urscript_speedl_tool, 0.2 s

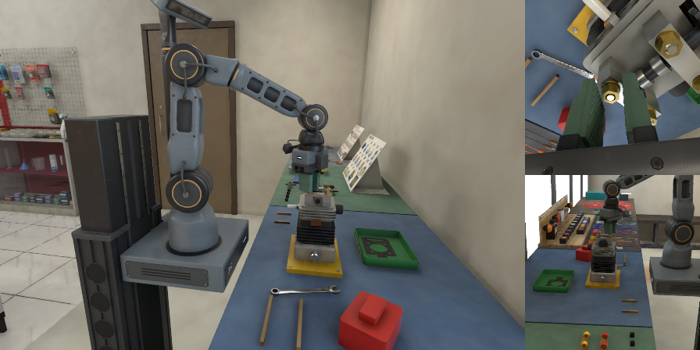R 132 227 767, 0 100 -1, 72 1 70, 20. Base. Camera 456, 0 25 97, 100 -1 0

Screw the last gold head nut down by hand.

speedl(in_tool([-0.003, -0.001, 0.001, 0.01, 0.00, -0.04]), a=5)
rq_move(255)
set_base([0.000, 0.000, 0.00])
